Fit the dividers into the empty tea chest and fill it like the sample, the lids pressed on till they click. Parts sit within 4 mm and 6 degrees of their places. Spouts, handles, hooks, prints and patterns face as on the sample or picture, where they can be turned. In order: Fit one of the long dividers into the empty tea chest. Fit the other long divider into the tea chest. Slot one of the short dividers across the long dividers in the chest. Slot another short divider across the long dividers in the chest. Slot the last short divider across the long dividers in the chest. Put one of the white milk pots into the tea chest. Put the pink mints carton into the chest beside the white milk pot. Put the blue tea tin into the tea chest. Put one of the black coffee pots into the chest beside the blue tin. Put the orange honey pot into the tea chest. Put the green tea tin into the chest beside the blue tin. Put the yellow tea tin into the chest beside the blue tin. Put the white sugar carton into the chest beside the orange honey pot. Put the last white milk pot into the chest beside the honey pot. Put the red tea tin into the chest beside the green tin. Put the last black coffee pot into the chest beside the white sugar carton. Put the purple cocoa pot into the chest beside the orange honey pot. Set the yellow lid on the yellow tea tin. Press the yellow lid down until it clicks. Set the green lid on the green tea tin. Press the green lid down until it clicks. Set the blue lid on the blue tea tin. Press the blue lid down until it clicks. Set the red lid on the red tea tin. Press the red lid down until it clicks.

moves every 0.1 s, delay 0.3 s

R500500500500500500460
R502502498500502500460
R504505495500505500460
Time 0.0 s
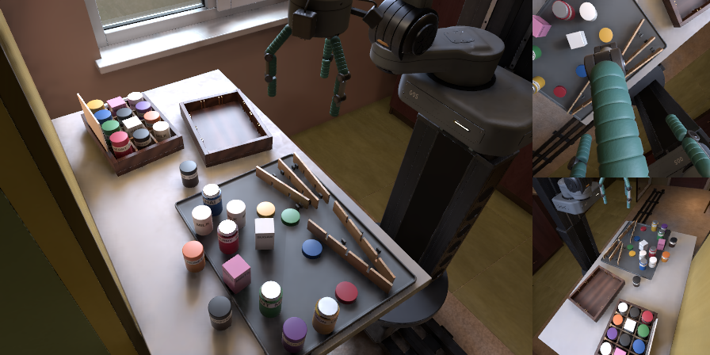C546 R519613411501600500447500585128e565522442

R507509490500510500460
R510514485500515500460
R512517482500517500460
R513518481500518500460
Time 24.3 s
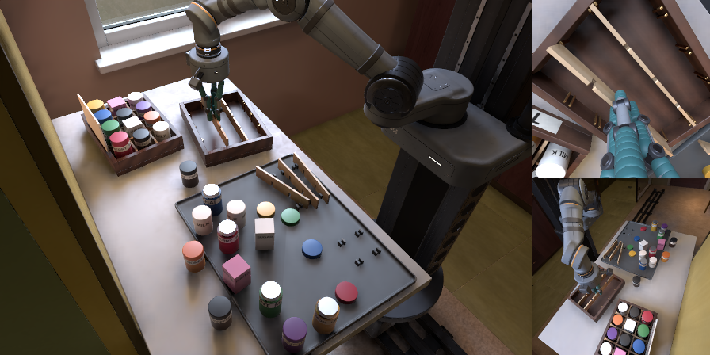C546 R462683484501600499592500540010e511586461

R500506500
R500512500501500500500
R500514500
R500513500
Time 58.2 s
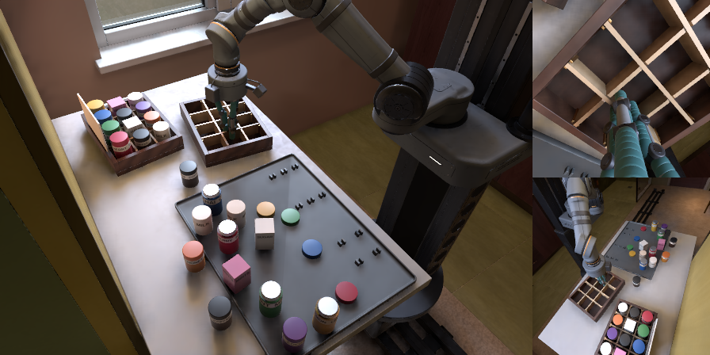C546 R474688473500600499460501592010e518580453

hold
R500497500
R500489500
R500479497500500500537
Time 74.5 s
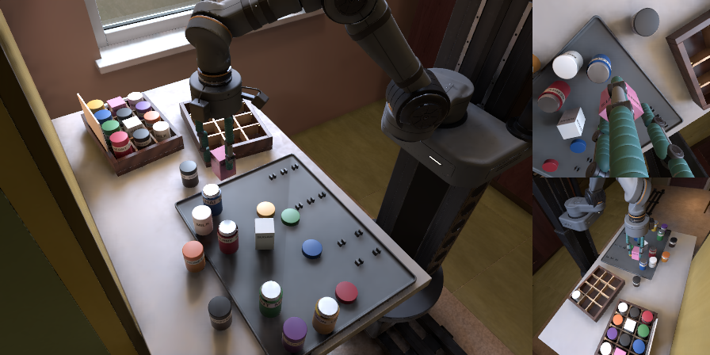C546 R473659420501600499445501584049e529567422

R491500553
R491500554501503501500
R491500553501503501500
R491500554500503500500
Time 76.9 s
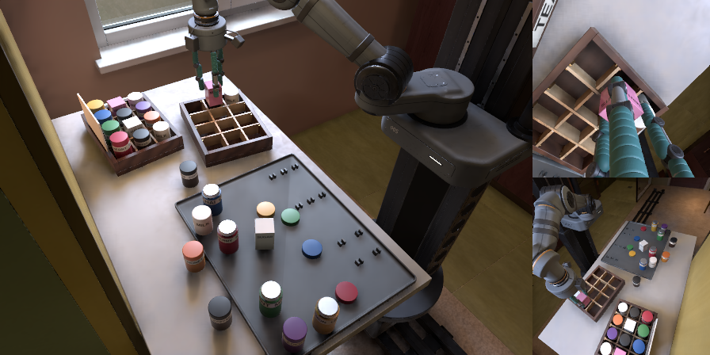C546 R459673506500600500462500592049e509587477

R500506499
hold
hold
hold
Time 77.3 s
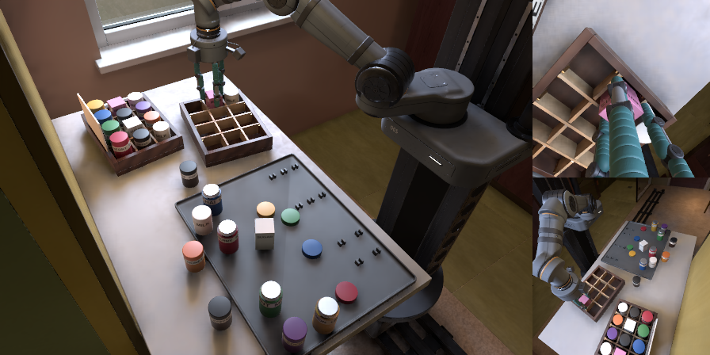C546 R460681506499600500462500593049e509590477

hold
R500500501500500500510
R500500501500500500507
hold
hold
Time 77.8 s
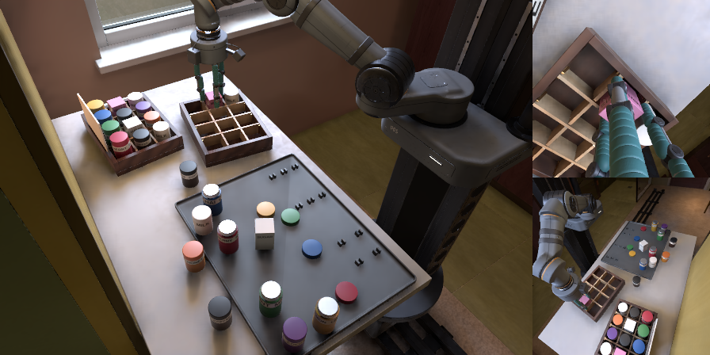C546 R459682506499600500462500592049e508590477

R500495499
R500487499
R500479498
R501474495
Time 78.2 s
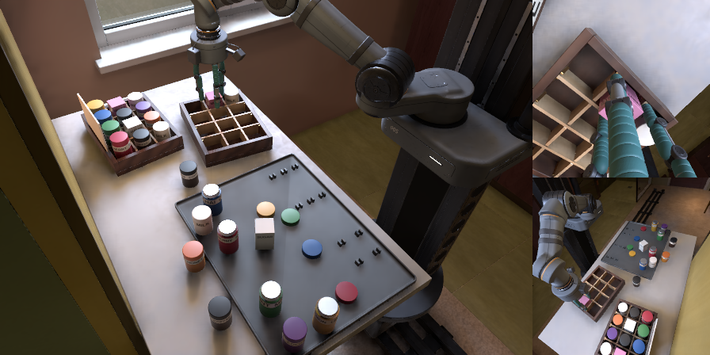C546 R459682506499600500462500592057e508590477

R501477484
R503485467
R504492453500501499500
R504495447500501499500
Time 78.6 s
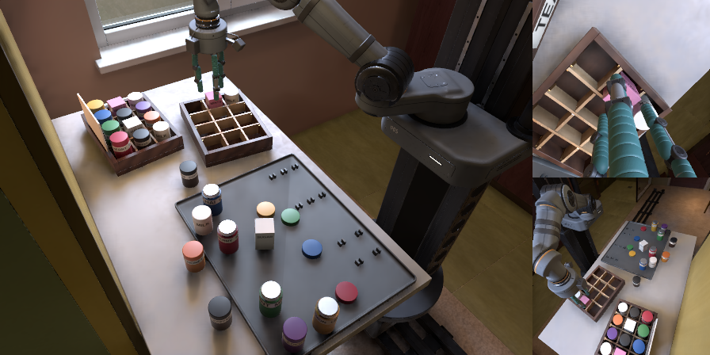C546 R460672505499600500462499592057e510586476

R504497446
R505498446
R505499445499501499500
R504500446e508497465
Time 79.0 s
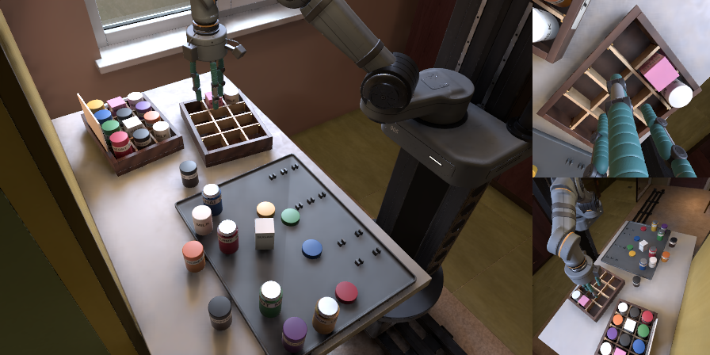C546 R461669488499600500463500593057e513579463

R504500445
R505500445
R504500446500501500500
R504500447
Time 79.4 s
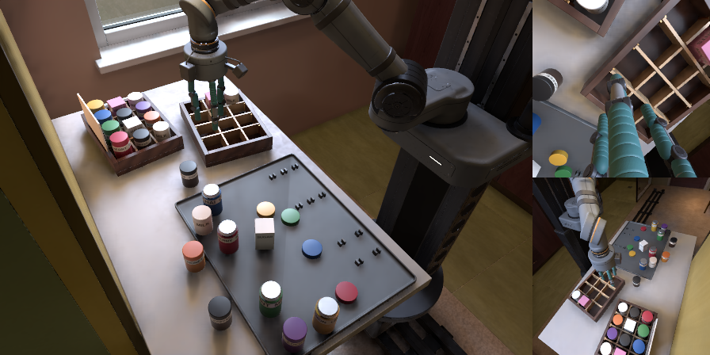C546 R463668461500600500464500593057e517576447

R504501445500501499500
R504502445
R504503446
R504503447
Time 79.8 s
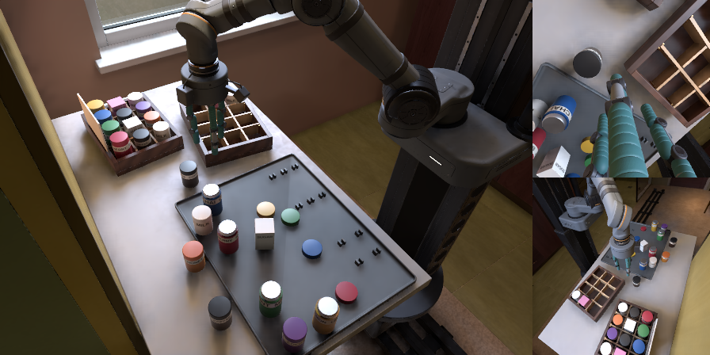C546 R465668438500600500465500594057e520574433

R504504456
R503506468499501500500
R501505483
R500502493
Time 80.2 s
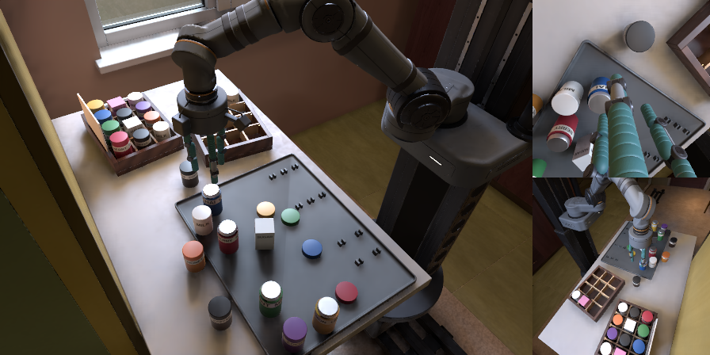C546 R467670415501600501465500594057e521575420

hold
hold
hold
hold
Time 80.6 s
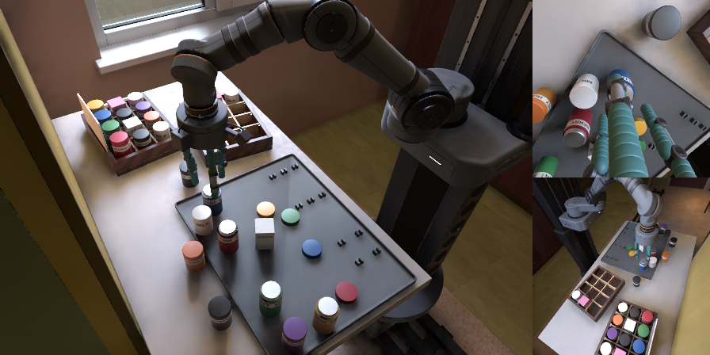C546 R467671408501600500466500594057e522577415

R500507500
R499515500
R499523500
R500526500
R500522500
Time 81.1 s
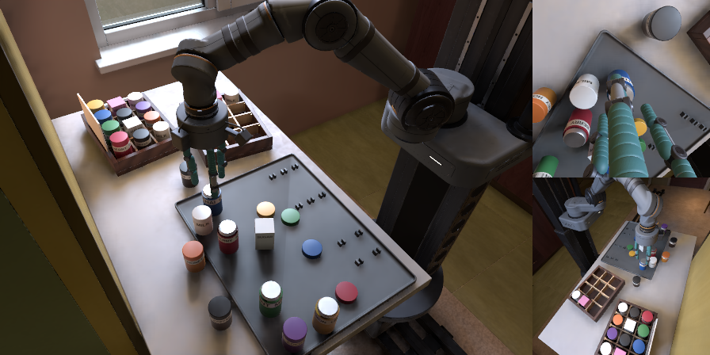C546 R467671409501600500466500594057e522577415

R500514500
R500507500
hold
hold
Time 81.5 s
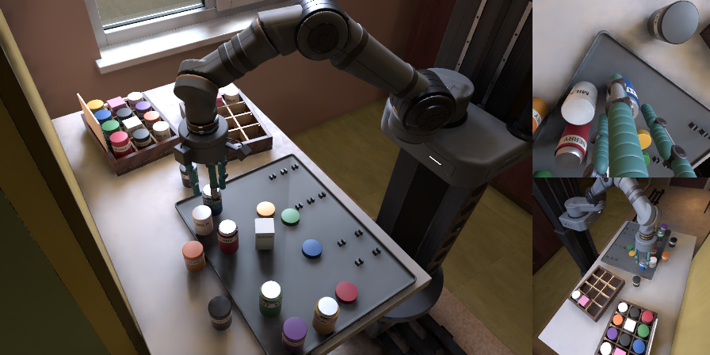C546 R467682409501600500466500594057e519581415

R500500500500500500484
R500500500
hold
hold
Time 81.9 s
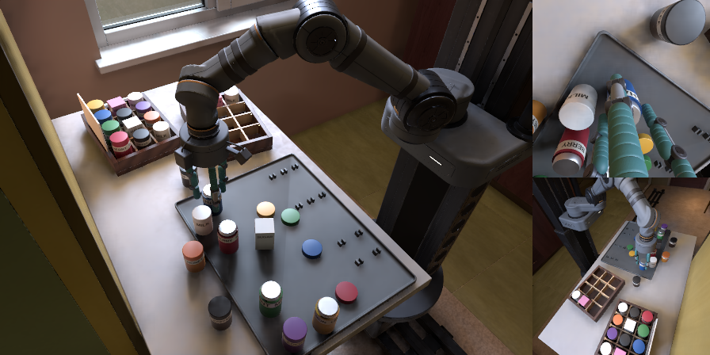C546 R467684409501600500466500594057e519582414

hold
hold
hold
hold
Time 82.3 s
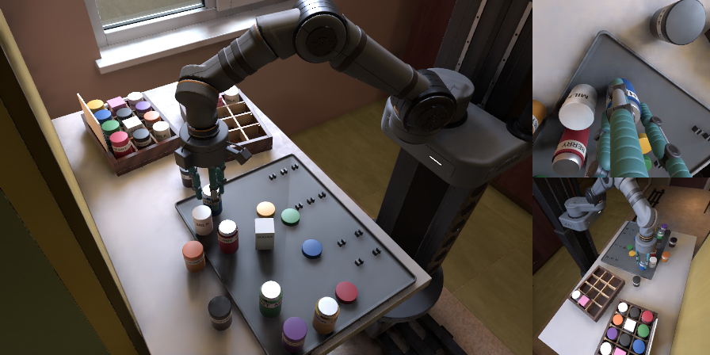C546 R467684409501600500466501594044e518582414

R500490500
R500480502
R498468512500499500500
R496463525500497500500
R493468538500497500500e501489522
R491477547500496499500e496495527
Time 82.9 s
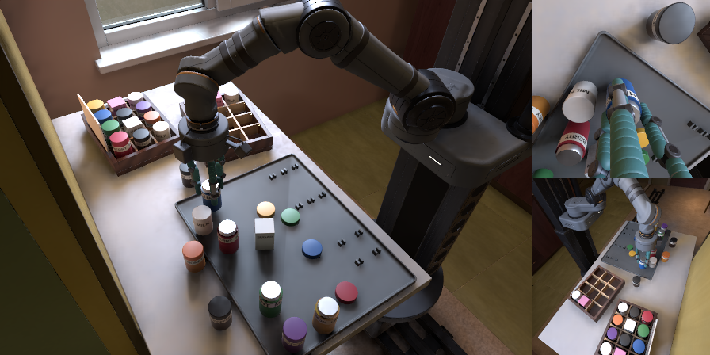C546 R467678409501600500466500594044e520580415

R490486553500496499500e491499531
R489492555500496500500
R489496555500496500500
R490498555500495500500
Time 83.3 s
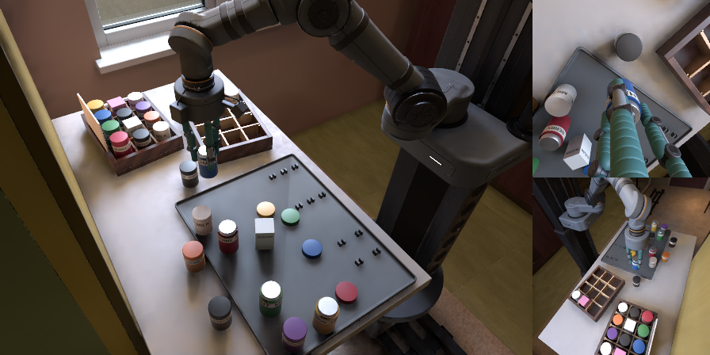C546 R464666426501600500461500592044e520575424

R489500555500495500500
R490501554500496500500
R490502554501496501500
R490504555501496501500
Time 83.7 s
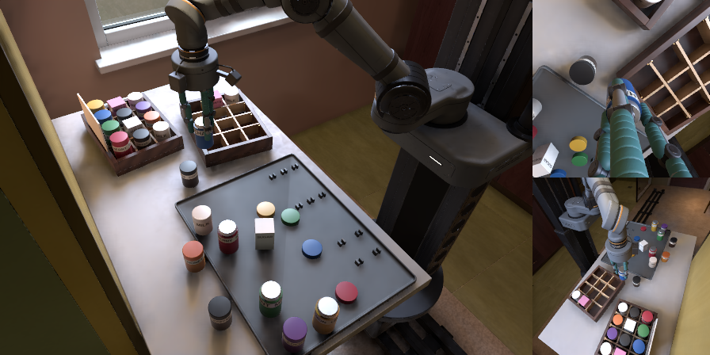C546 R459664450501600499455501589044e516576438

R490506552500496500500
R490509548500496500500
R493511534500497501500
R496511519
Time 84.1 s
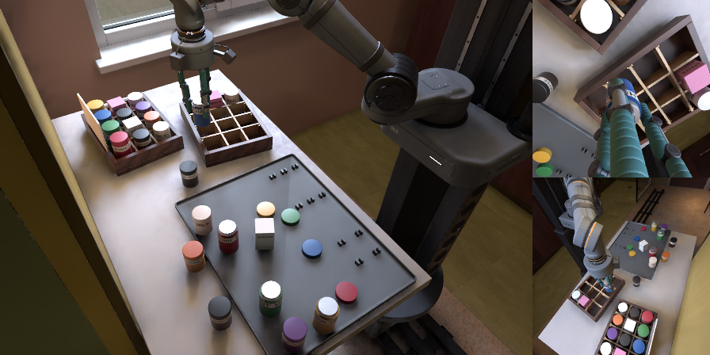C546 R455665470501600500450501586044e510579454

R498506507501499501500
hold
hold
R500500500
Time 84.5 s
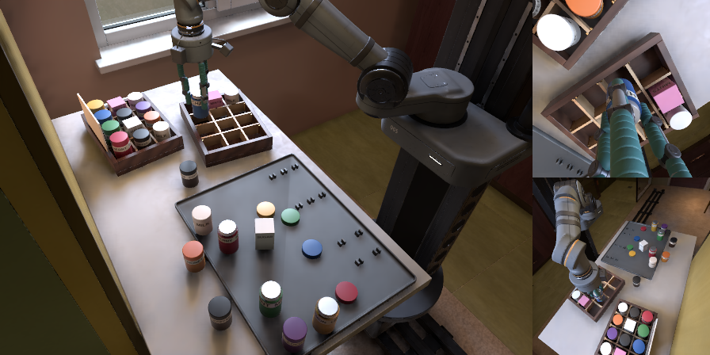C546 R452670486501600499446501584044e506585465

R500501500
R500507500499500500500
R500515500
R500521500
R500524499
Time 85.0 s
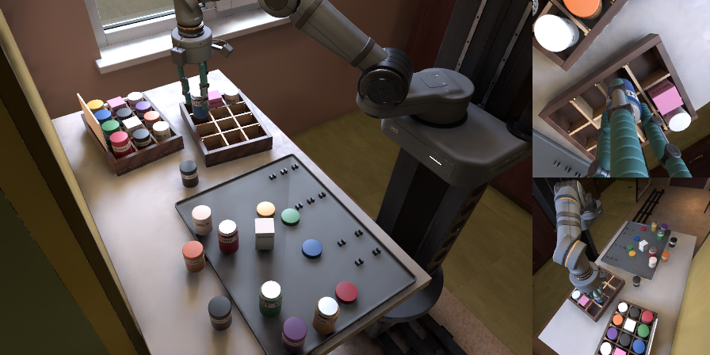C546 R452670486501600500446501584044e506585465

R500520499
R500513501
R500506501
hold
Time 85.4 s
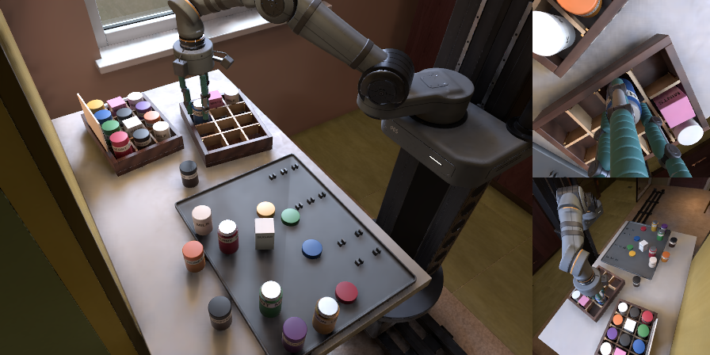C546 R452678486501600499446502584044e505589466

hold
R500500499500500500510
R500500500500500500509
R500500500
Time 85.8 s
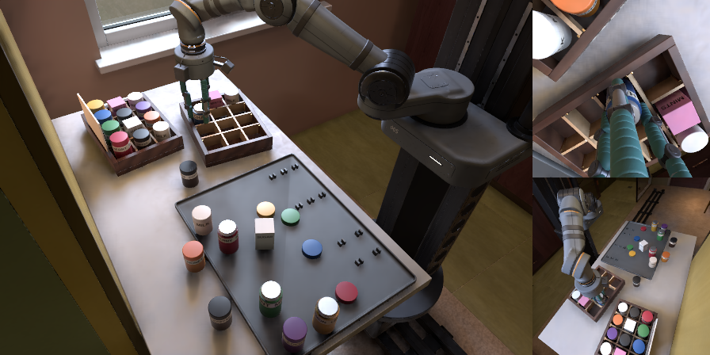C546 R452682486501600499446501584044e504590466

hold
R500495500
R500487500e501498499
R500475499
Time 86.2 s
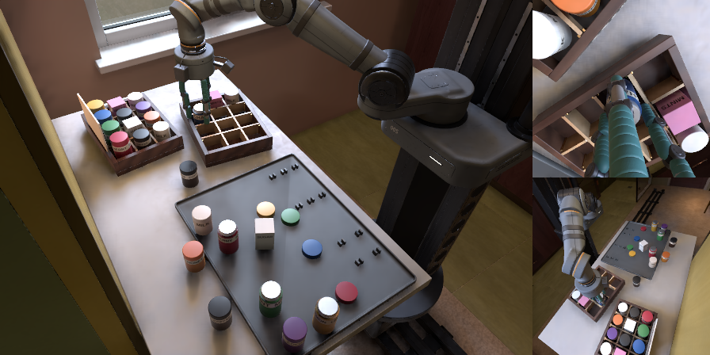C546 R452682486501600499446501584053e504590466

R500461498
R500455492500498500500
R500456481500495500500
R499465467500491499500
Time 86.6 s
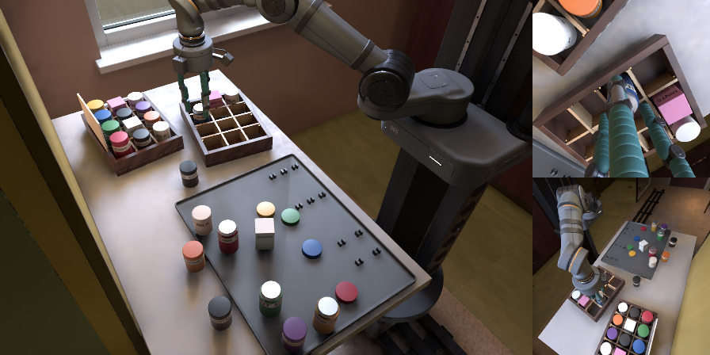C546 R452676486500600499446501584053e505588465

R498475456500488499500
R498486450500487499500
R498493448500486499500
R497499446500485500500
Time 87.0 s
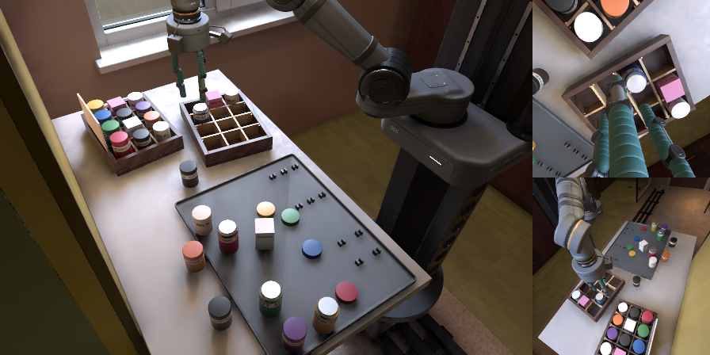C546 R452657476500600499438501578053e508580461

R497505448500486500500
R498513449500486500500
R498522454500487500500
R498531462500490500500
